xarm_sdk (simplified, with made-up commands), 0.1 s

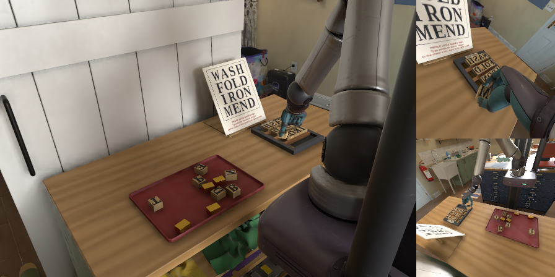R 479 -326 89, 21 11 -97, 45 -89 0, 18, tips 15 24 124, 16 70 125, 6 45 63, -10 43 56, -22 42 51. Base. Camera -162 501 636, 70 -52 -49, -62 -79 -3
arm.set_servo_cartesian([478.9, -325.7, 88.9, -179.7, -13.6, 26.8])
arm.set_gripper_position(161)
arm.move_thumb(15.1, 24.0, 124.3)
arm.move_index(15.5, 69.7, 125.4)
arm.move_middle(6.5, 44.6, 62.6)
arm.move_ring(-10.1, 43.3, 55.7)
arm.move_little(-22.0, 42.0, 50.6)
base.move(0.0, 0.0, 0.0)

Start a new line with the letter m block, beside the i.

arm.set_servo_cartesian([471.7, -380.7, 86.1, -179.9, -14.0, 48.1])
arm.set_gripper_position(27)
arm.move_thumb(16.3, 38.1, 121.2)
arm.move_index(17.1, 55.8, 122.2)
arm.move_middle(6.5, 44.6, 62.5)
arm.move_ring(-10.2, 43.5, 55.5)
arm.move_little(-21.6, 42.0, 50.5)
base.move(-0.1, -0.2, 0.0)
